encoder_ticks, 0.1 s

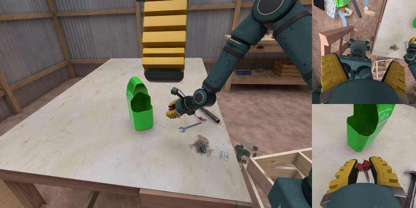R joints 52 28 12 123 2 -36 -55, 490 -523 148, 69 -41 -59, -20 -90 39, 25. L joints -40 27 2 74 -16 93 43, 462 -54 518, 0 0 -100, 0 -100 0, 87. Torso joints 109. Camera 447 147 575, 15 -85 -50, -99 -14 -4
2643,2370,2181,3449,2065,1634,1427,25,1595,2351,2072,2894,1868,3102,2536,87,109

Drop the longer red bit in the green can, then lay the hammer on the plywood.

2627,2398,2199,3456,2092,1500,1463,3,1595,2351,2072,2894,1869,3102,2536,87,109
